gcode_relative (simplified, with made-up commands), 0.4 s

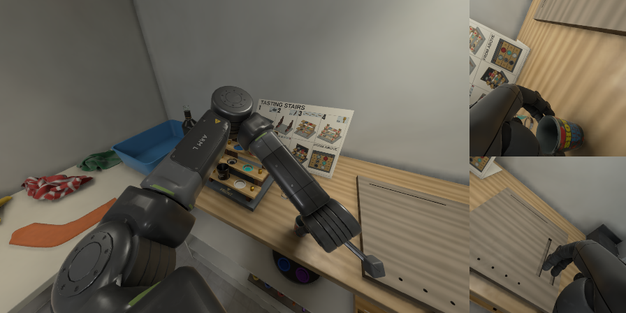R 400 -301 234, 8 2 -100, 96 26 9, 61, tips 14 9 124, 24 85 126, 6 85 125, -10 40 66, -21 39 60. L 402 115 55, 0 34 -94, -100 -2 -1, 42, tips 15 -18 124, 24 -75 125, 6 -75 125, -10 -40 63, -21 -39 57. Base. Head 46 34. Camera 76 62 511, 55 59 -59, 72 -70 -3

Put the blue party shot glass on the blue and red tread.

T1 G91 G1 X0.0 Y0.0 Z0.0 A0.0 B0.0 C0.0 S61.7
T2 G91 G1 X1.3 Y6.0 Z32.9 A0.1 B0.1 C-0.7 S27.1
T2 M100 (index) 0.3 1.0 -0.1
T2 M100 (middle) 0.0 1.5 0.1
T2 M100 (ring) 0.2 -0.4 -4.3
T2 M100 (little) 0.4 -1.1 -2.3
